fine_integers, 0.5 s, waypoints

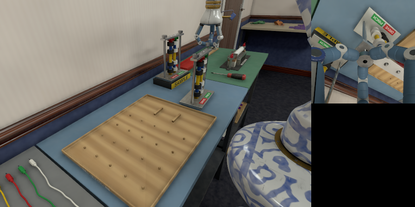R 463 -357 1018, 0 0 -100, -14 99 0, 19, tips 0 -15 131, 17 9 132, -16 9 132. Base. Camera 184 442 1220, 50 -69 -52, -82 -57 -4
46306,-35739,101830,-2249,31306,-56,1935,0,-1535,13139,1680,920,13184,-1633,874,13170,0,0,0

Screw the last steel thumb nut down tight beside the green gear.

46306,-35739,100830,-2246,31306,-57,437,0,-1082,12797,875,531,12662,-817,510,12653,-22,-11,1
